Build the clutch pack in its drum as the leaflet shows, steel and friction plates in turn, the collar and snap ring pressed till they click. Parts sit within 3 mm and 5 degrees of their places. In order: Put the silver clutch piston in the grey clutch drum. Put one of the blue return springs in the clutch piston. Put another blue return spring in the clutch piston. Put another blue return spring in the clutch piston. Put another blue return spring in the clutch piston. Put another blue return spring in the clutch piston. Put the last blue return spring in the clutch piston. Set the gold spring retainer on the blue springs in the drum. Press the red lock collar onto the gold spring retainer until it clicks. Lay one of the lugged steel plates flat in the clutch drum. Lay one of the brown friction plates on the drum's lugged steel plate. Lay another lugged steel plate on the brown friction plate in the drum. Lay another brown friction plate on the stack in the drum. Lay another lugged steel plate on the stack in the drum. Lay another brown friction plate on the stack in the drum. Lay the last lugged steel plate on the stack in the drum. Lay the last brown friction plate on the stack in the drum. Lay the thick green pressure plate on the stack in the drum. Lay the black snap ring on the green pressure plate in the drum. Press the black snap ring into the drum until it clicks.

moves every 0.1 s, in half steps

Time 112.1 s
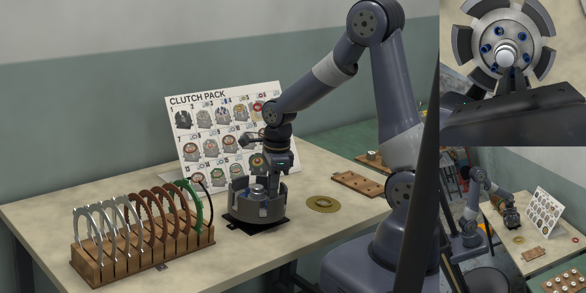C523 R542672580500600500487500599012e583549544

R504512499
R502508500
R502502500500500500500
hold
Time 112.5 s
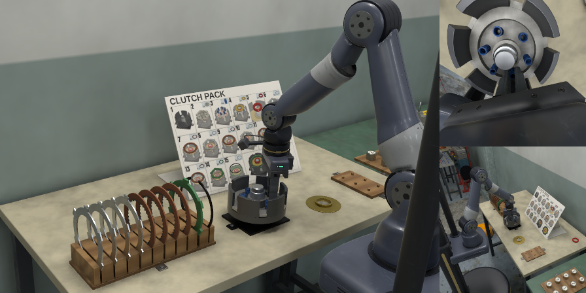C523 R542674580500600500487500599012e582550545

hold
R502500500500500500510
R502500500500500500509
hold
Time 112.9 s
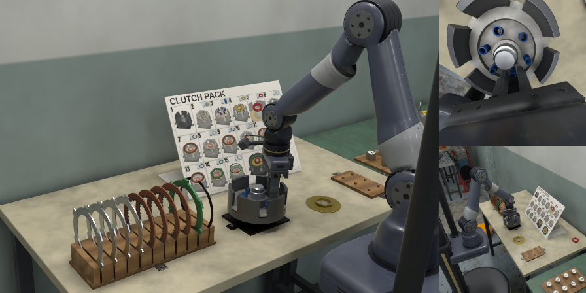C523 R542674580500600500487500599021e582550545

R502498500
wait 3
R502482500500500500540
R504462501500500500540
R516436507500500500540
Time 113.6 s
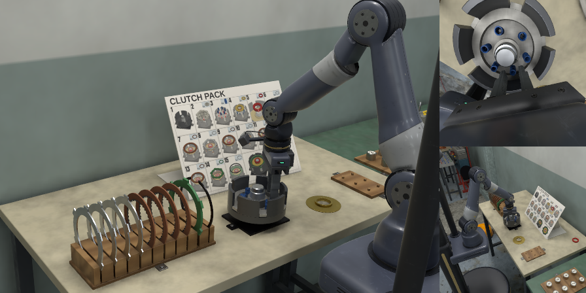C523 R542670580500600500487500599032e585548543

R529422517500500500532
R556448533
R582488549
R593520555
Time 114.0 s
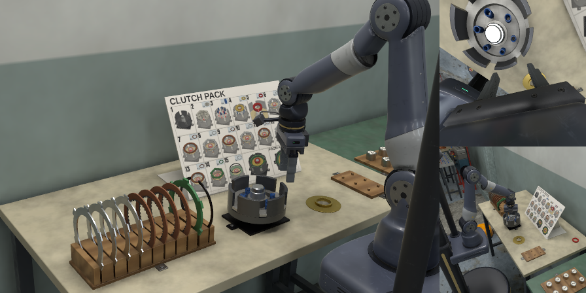C523 R554660586500600500487500599064e595545539

R593532555
R592538553
R591542553
R584548548
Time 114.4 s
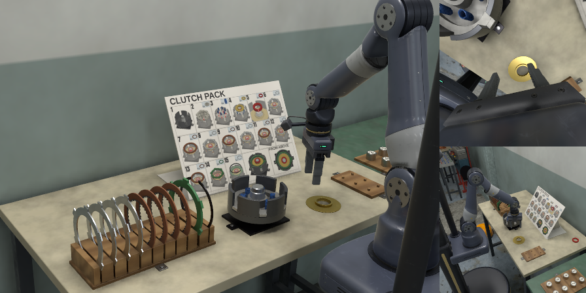C523 R573667598499600500487500599064e598547547

R570552541
R541550523
R516542507
R502524500
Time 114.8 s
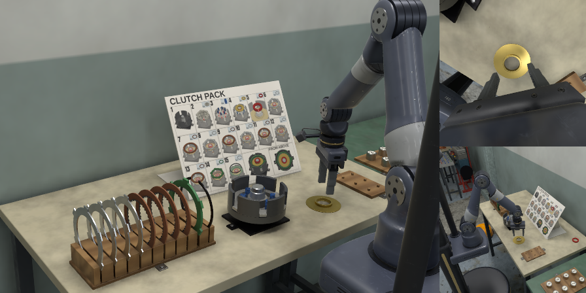C523 R582677604500600500487500599064e599550557

hold
hold
R500500498500498500500
hold
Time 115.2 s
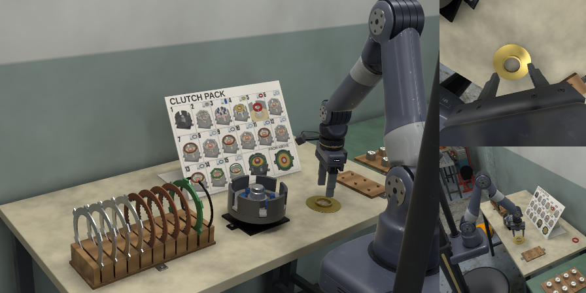C523 R582678604500600500487500599064e599551558

hold
R502498500
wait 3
R500512500
R500524498
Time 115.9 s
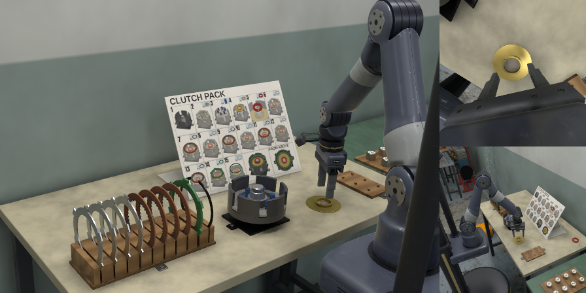C523 R582680604500600500486500599064e598551558

R500532498
R502536498
R502532498
R502524498
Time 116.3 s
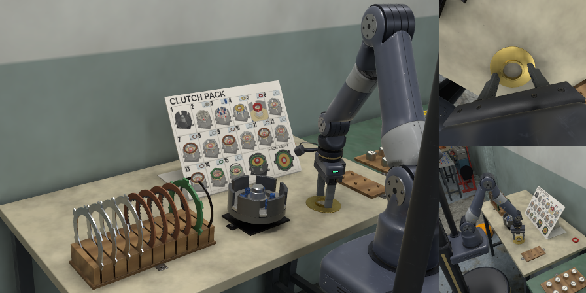C523 R582687603500600500486500599064e596555564

R500514498
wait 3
R502498500500500500460
R502498500500500500460
R502500500500500500460
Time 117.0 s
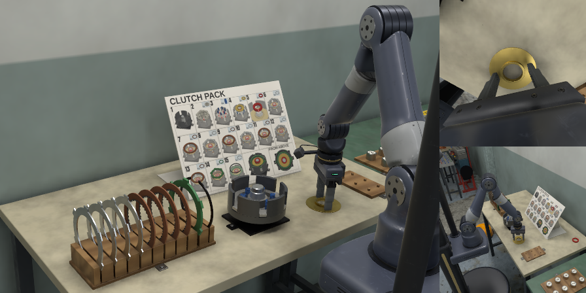C523 R582688603500600500486500599064e596556565

hold
hold
R500498498500500500460
R500498498500500500460
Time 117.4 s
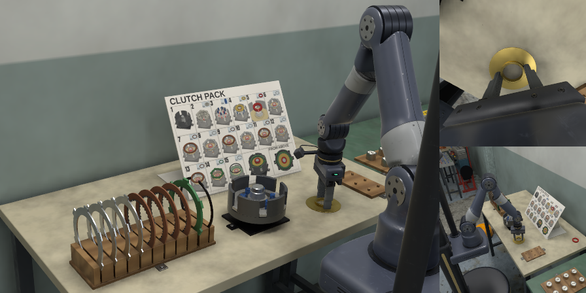C523 R582688603500600500486500599049e596556565

R500498500500500500490
R502498500500500500490
R502498500500500500490
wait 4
R500484498
R498464498
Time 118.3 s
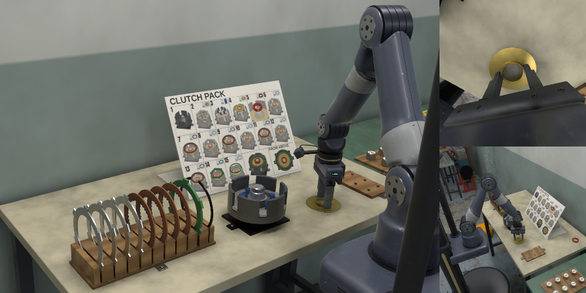C523 R582687603500600499486501599049e596555565

R484438493
R471418485
R453414476
R440420468
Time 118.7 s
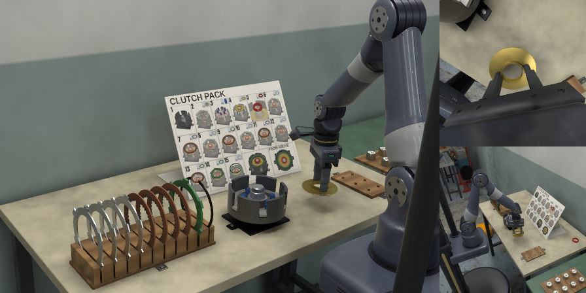C523 R576672600500600500486500599049e598548551

R431426463
R426432462
R420446461
R415460458
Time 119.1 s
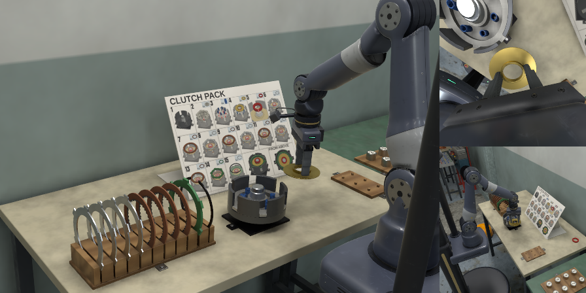C523 R560658592501600500486500599049e597545540

R409482455
R407504453
R409522455
R417528458
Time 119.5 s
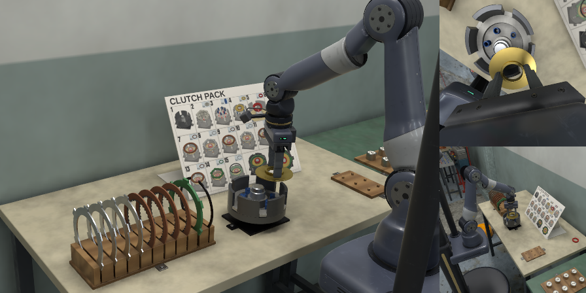C523 R540657582501600500486500599049e589546539

R447530473
R476528488
R493518497
R500506498
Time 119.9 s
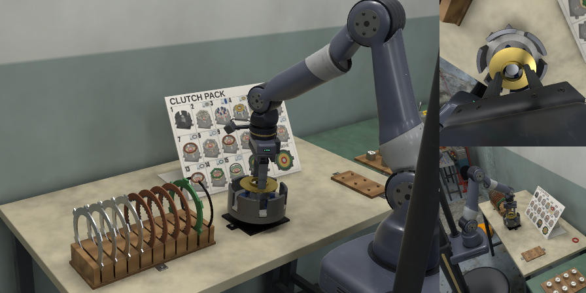C523 R533663579501600500486501599049e583549541

R502500500
hold
hold
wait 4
R502500500
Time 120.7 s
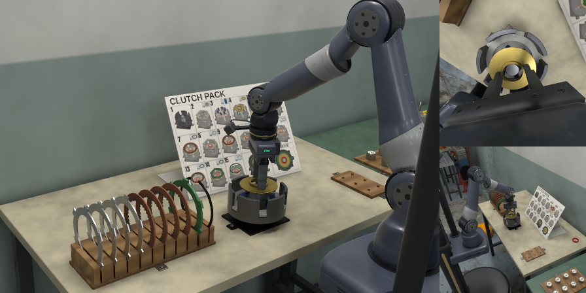C523 R533663579500600500486500599049e583549541

R502502498500502502500
R502504498
R500506500
R500508500
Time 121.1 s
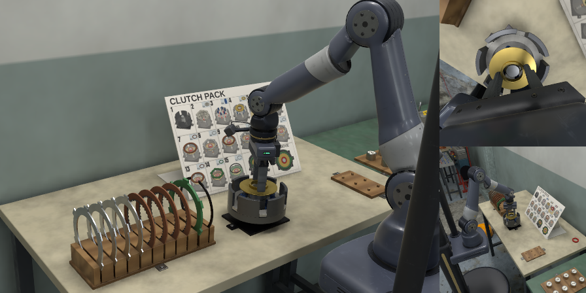C523 R533665578500600500487500599049e582549541

R502508500
R502508500
R502508500
R502508500
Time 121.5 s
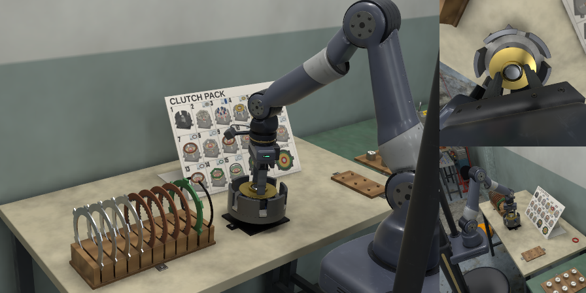C523 R533667578500600500487500599049e581549542

R502508500
R502508500
R502508500
R502506500
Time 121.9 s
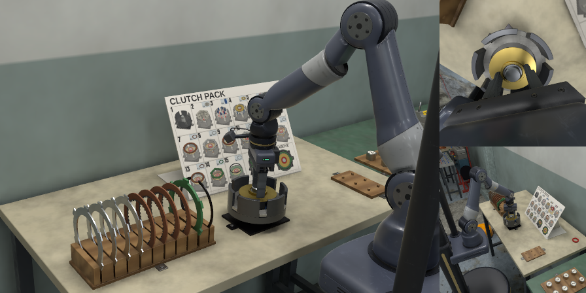C523 R533669578500600500487500599049e580550543

hold
hold
hold
R502498500500500500511
hold
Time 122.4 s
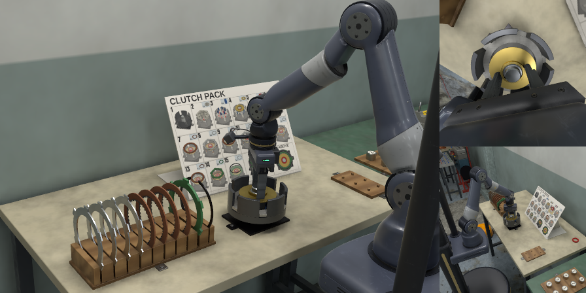C523 R533669578500600500487500599057e580550543

hold
hold
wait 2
R502484502500500500504
R503468504
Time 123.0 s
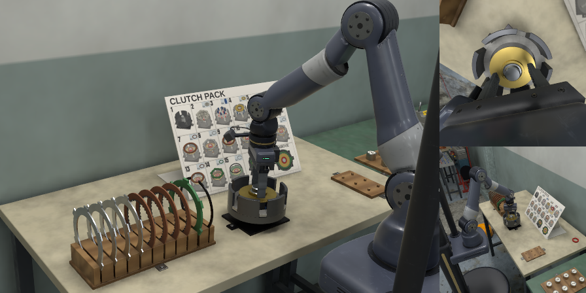C523 R533667579500600500487500599064e580550542

R507454517500504502500
R512452532501512504500
R515466540503524506500
R516484544505532505500
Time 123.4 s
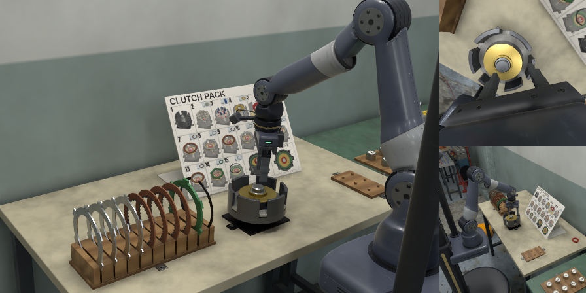C523 R535659585497600501500499600064e586548541

R515492552505534507500
R519492560503536508500
R521494559503536508500
R519494560505534507500
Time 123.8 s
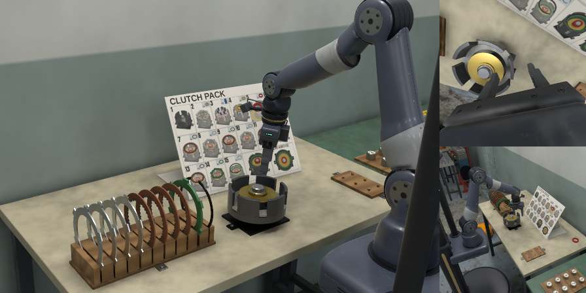C523 R539658598492600506527497596064e588548545

R519492562505534507500
R521492561505536507500
R521492561505536507500
R521492561505536507500
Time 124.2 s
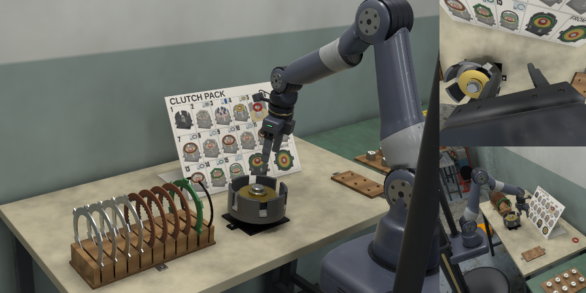C523 R543656612489599512551496586064e589549549

R519492562505536507500
R521494559505534507500
R521492561505534507500
R521492561505536507500
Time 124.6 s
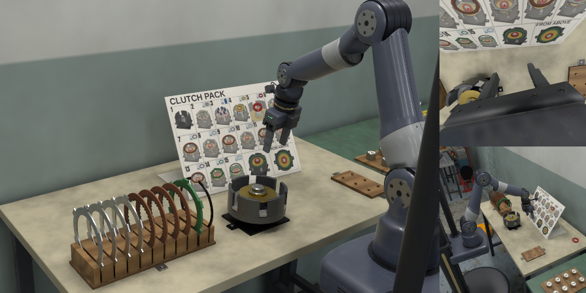C523 R547655625488598518572496569064e590551554

R521492561505536507500
R521492561506534509500
R521492559505534507500
R519492553505532507500
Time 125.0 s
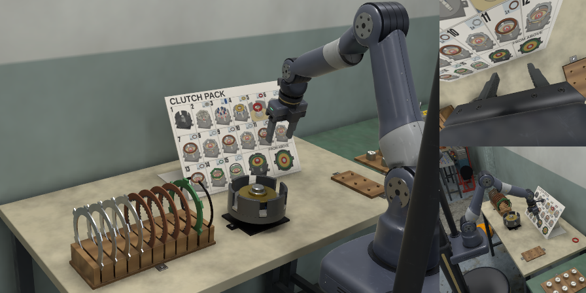C523 R551653638488596524588499547064e591553559

R515494540505524505500
R511496527503516504500
hold
R502498502
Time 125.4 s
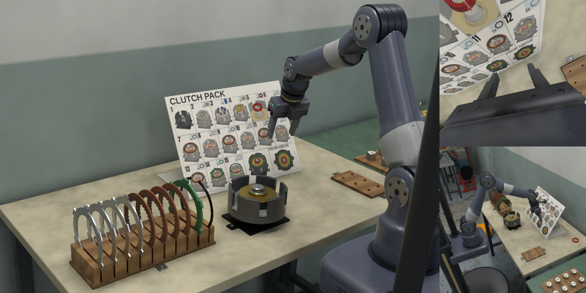C523 R553653643489596527592500538064e591555562

hold
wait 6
B500497500
B502487500
R502500500 B504472500
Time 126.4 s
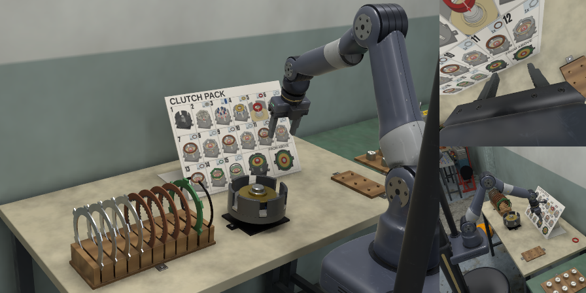C523 R554653644489596527592500539064e593555563

B506459500
B507449500
B508443500
B508441500
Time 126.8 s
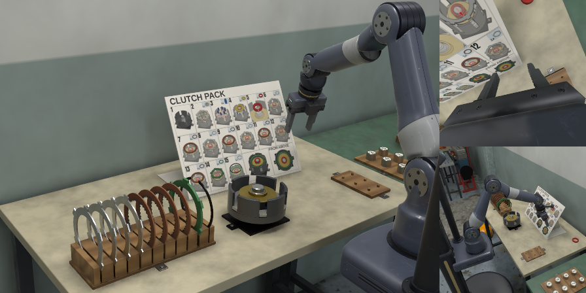C523 R570653659489596527592500539064e608555577

B508442500
B508449500
B506457500
B504470500
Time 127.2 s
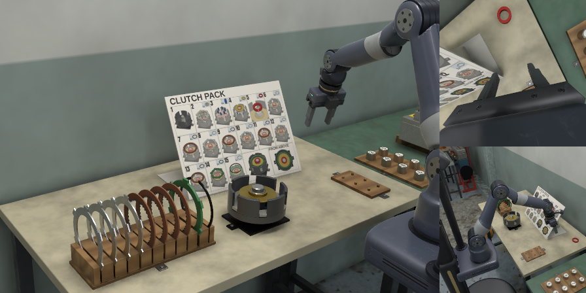C523 R587653674488596527592500539064e625555592

B502485500
hold
hold
R502498498
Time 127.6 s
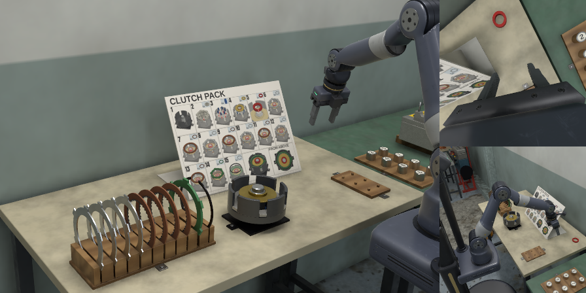C523 R589653676489596527592500539064e628555595

hold
hold
hold
R500484500
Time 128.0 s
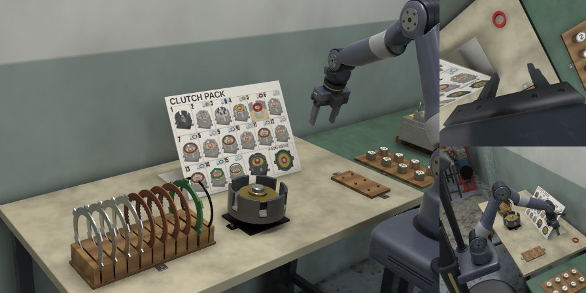C523 R589653676489596527592500539064e628555595

R499476504
R487492529
R473516557
R466536573
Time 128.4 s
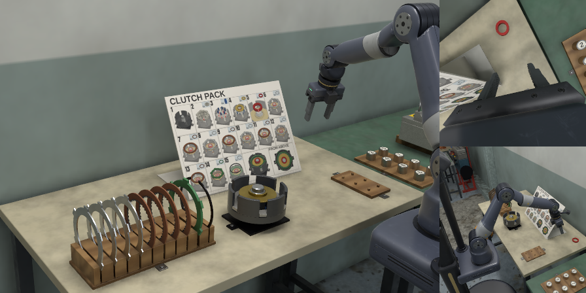C523 R585653685489596527592500539064e626558599

R465546577
R464550575
R465552577
R464550575
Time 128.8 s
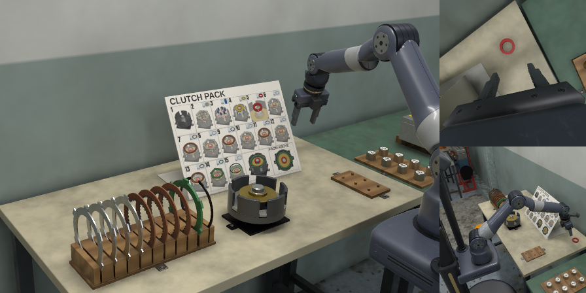C523 R577664701489596526592500539064e619573614

R465550577
R466548573
R471546566
R481540542
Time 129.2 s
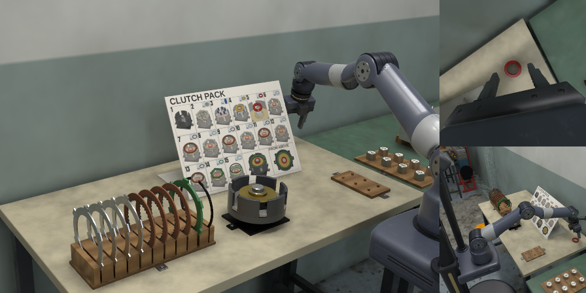C523 R570675717489596526592500539064e613595626

R493530516
R498514502
hold
hold
hold
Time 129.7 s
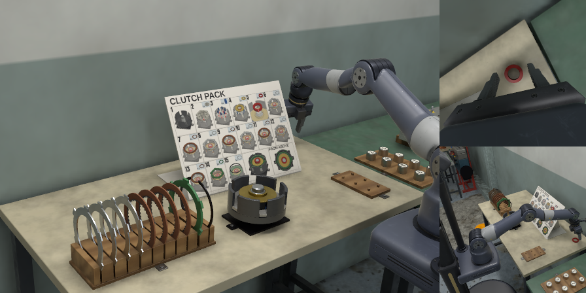C523 R569678718489596527592500539064e612600628

hold
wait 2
R501510494
R500522490
R498530490
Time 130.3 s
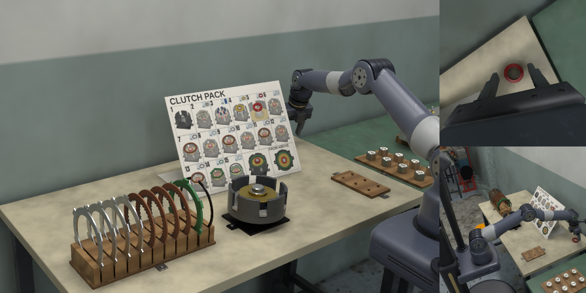C523 R569681716488596527592500539064e612600628

R499534492
R501532494
R502524498
R502512500
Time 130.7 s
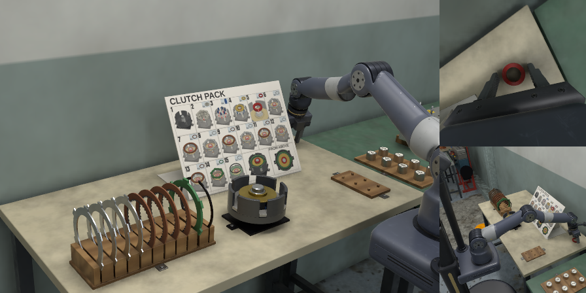C523 R569688716489596527592500539064e611602629

hold
hold
R500498498500500500460
R500498498500500500460
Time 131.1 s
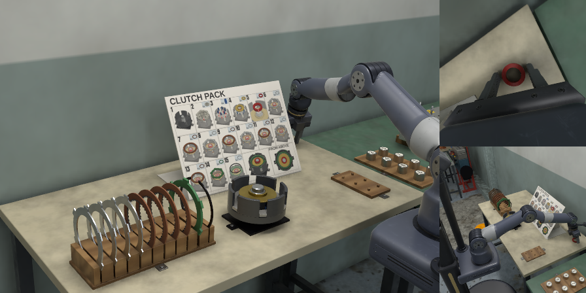C523 R569688716489596527592500539056e611603629

R502498498500500500460
R502498498500500500460
R502498500500500500490
R502498500500500500490
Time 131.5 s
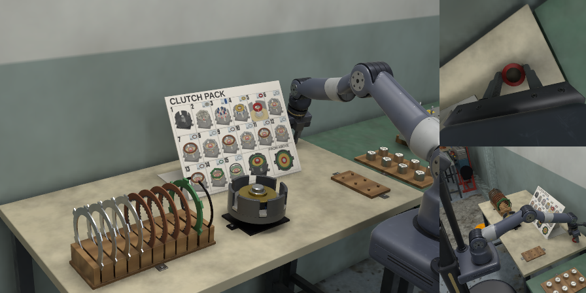C523 R569688716489596527592500539049e611603629

R502498500500500500490
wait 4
R502482498
R505464491
R517446469
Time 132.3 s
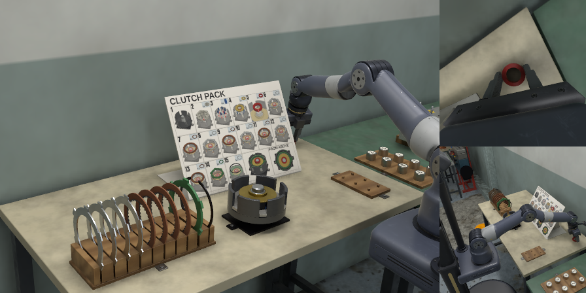C523 R569684715489596527592500539049e612600628

R531438444
R540434428
R545438421500500500500
R547440419
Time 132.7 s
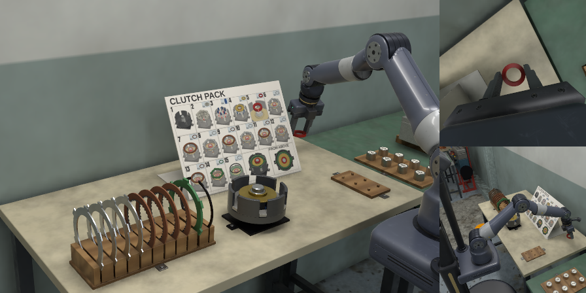C523 R577671701488595528592500539049e617578617

R545440419
R540442414
R531446409
R518452404
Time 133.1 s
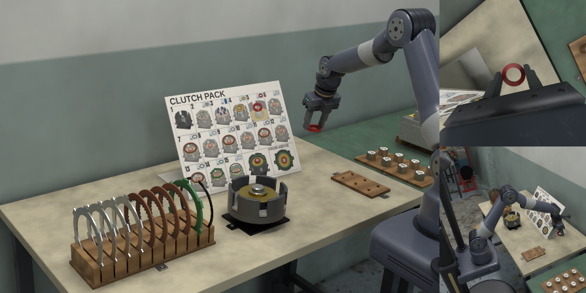C523 R585659683488595528592500539049e624560602

R504460398
R490470394
R476478399
R462488399
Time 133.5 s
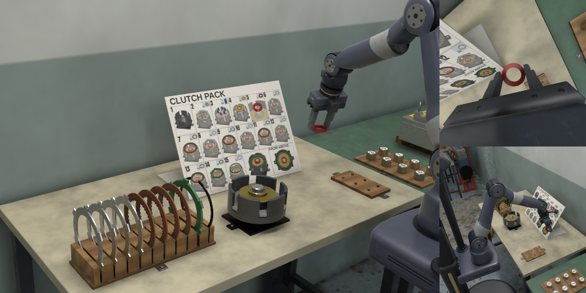C523 R584652661489595528592500538049e628550585

R452496401498500500500
R447502406
R441506407
R439508409
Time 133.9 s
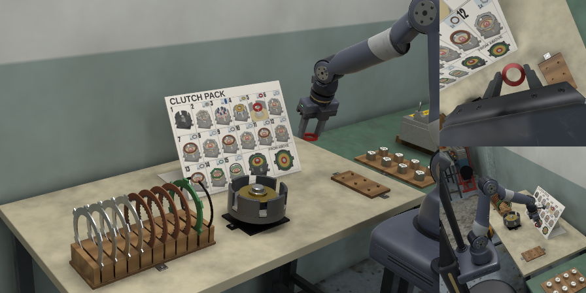C523 R572653640489595528592500538049e626547575

R439508409
R441508409
R441508409
R441508409
